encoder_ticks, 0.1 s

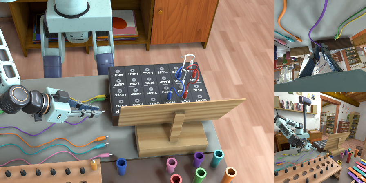R joints 47 73 59 80 -8 71 69, 533 74 60, -24 76 -60, -95 -32 -3, 11. Torso joints 264. Base. Camera 1192 105 933, -64 11 -76, 11 99 5
2579,2880,2719,2955,1957,2857,2835,11,264,0,0,2048

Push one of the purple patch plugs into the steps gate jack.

2597,2755,2745,3084,1924,2793,2862,0,264,0,0,2048
